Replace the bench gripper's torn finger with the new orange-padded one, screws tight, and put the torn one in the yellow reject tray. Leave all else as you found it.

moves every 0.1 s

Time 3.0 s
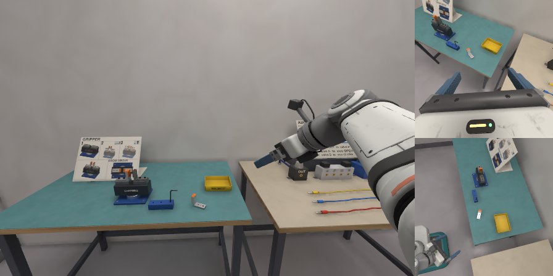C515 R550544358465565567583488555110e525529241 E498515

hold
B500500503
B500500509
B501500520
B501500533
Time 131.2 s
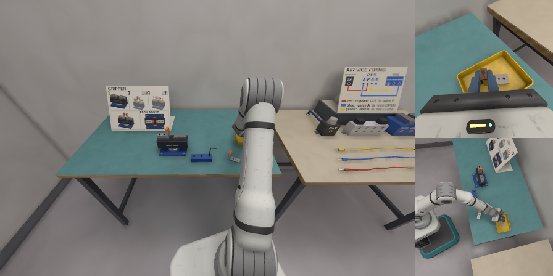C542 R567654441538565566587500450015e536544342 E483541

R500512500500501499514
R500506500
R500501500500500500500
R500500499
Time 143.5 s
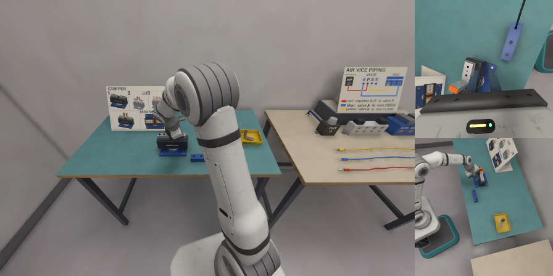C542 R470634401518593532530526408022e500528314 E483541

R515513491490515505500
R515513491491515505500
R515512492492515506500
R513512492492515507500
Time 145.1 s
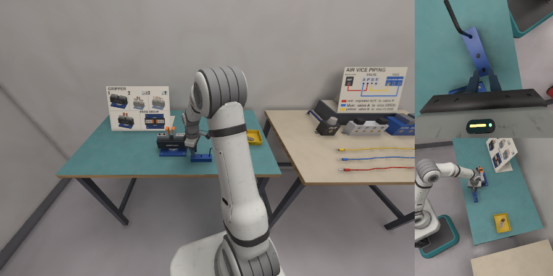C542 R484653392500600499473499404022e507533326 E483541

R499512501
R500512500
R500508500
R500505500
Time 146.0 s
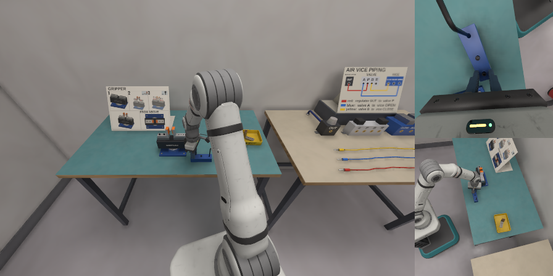C542 R484659392500600499473499404022e506535329 E483541

hold
hold
hold
hold
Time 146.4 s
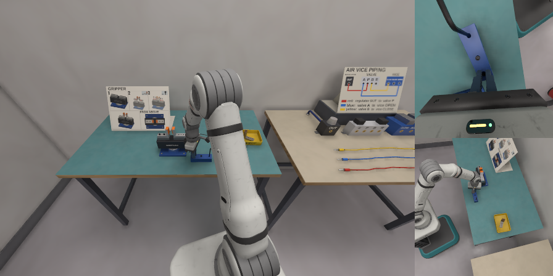C542 R484659392500600499473499404009e506535329 E483541

hold
hold
R500492499
R499481500500499500500
R495467504500498500500
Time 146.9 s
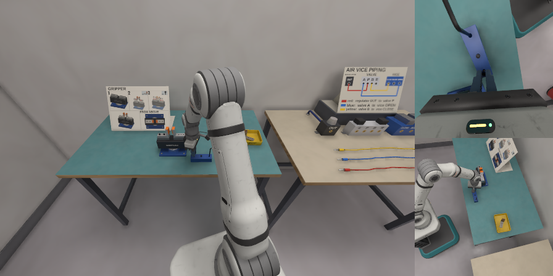C542 R483653393500600499474499403009e507534327 E483541

R490457511500497500500
R481458519500494500500
R474464526500491500500
R469469531500489500500
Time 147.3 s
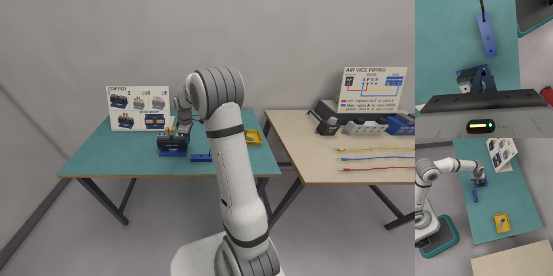C542 R475636402500600499485499401009e506533325 E483541

R468471532500489500500
R470477530500490500500
R473486527500491500500
R483499517500494500500
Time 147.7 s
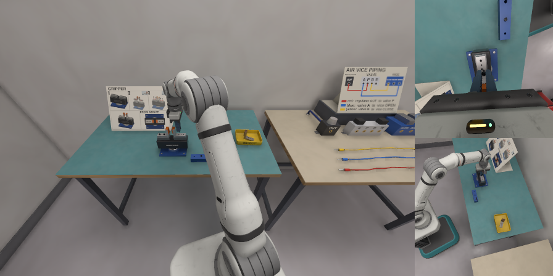C542 R463628414500600498499498400009e499540333 E483541

R494508506
R500507500
hold
hold
hold
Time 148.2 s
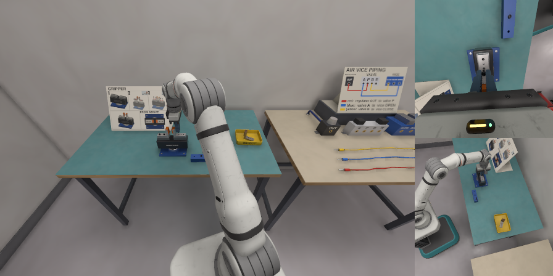C542 R462630415500600499500499400009e498542335 E483541

R500505499
R500510500
R500511500
R500508500
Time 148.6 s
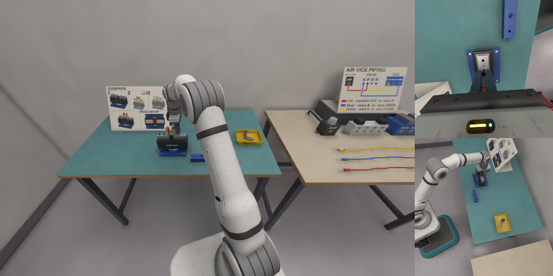C542 R462634415500600499500499400009e498543335 E483541

R500504500
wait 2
R500500499
hold
R500503500
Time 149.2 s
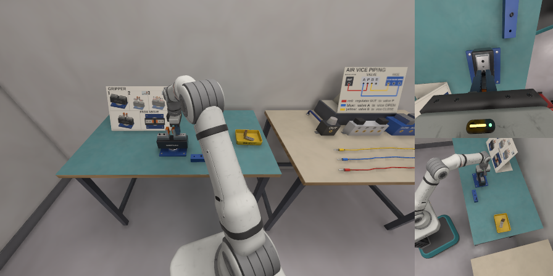C542 R462635415500600499500499400009e497543336 E483541

R500505500500500500515
R500504500500500500511
hold
hold
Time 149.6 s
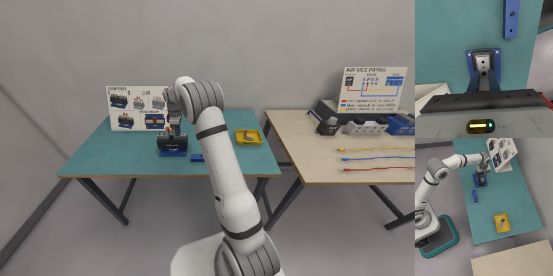C542 R462636415500600499500499400020e497544336 E483541

hold
hold
R500495500
R502490498
R513487491
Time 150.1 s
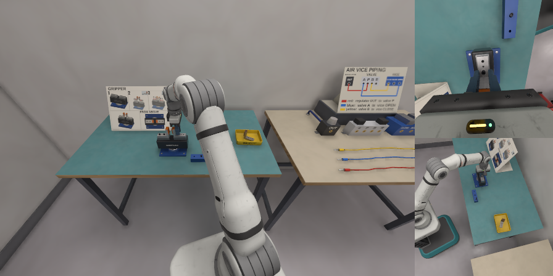C542 R463634414500600499500499400020e498543335 E483541

R525488483
R534495477
R538504474
R539509473500500500500
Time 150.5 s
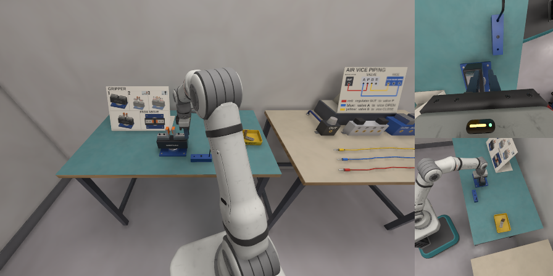C542 R477633404500600499500499400020e505534327 E483541

R539510473
R538514473
R534520476
R523531485
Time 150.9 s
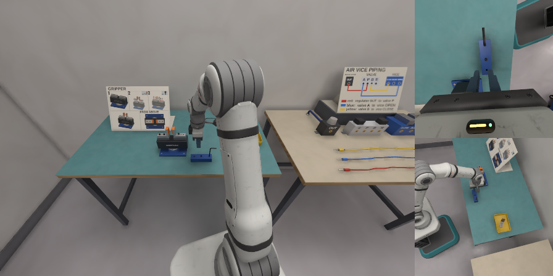C542 R492641393500600499500499400020e513528320 E483541

R510539493
R502533498
R500520499
R500508500
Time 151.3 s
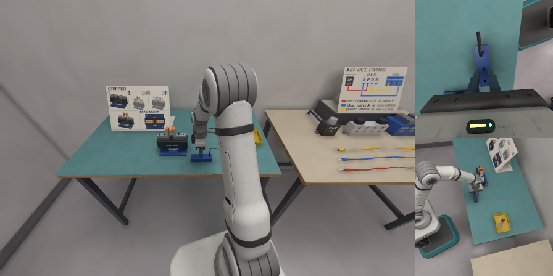C542 R494653392500600499500499400020e512531325 E483541

R500502500
hold
hold
R500506500
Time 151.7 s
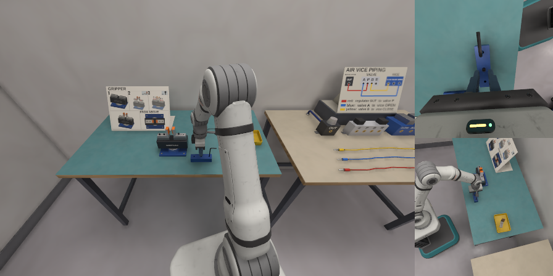C542 R494653392500600499500499400020e512532326 E483541

R500512500
R500512500
R500507499
R500505499
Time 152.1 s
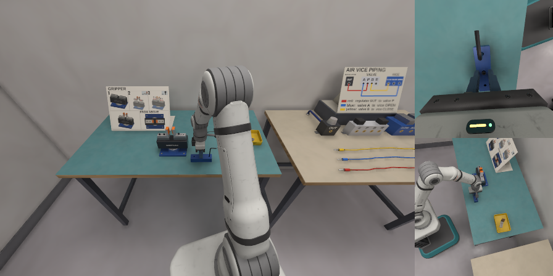C542 R494657392500600499500499400020e511533328 E483541

R500505500
R500504500
hold
hold
R500500500500500500480
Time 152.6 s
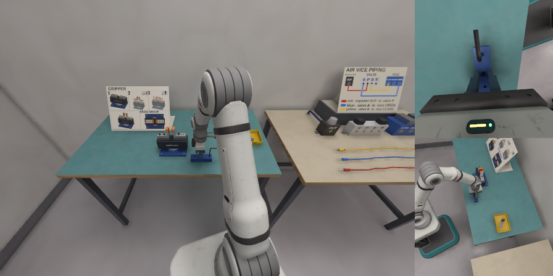C542 R494659392500600499500499400020e511534329 E483541

hold
hold
hold
hold
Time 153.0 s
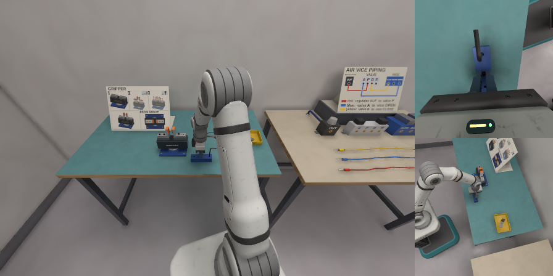C542 R494659392500600499500499400009e511534329 E483541

hold
hold
hold
R500492500
R499482502
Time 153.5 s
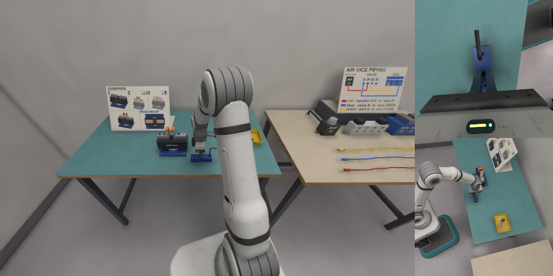C542 R494656392500600499500499400008e511533328 E483541

R491469508
R481462516
R473462523
R470465527
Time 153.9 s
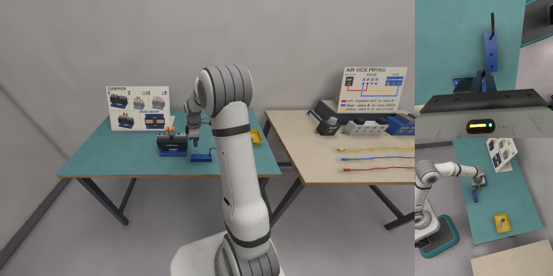C542 R485641400500600499500499400008e510532325 E483541

R468467528
R467468528
R468474527
R472482525
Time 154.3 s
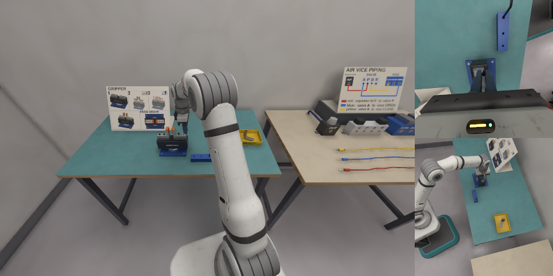C542 R471629412500600499500499400008e504537330 E483541

R483497515
R494507505
R500507500
hold
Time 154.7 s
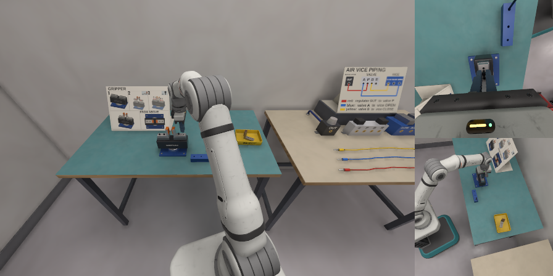C542 R468630415500600499500499400008e501540334 E483541

hold
R500500500
R500501500
R500505500
R500510500
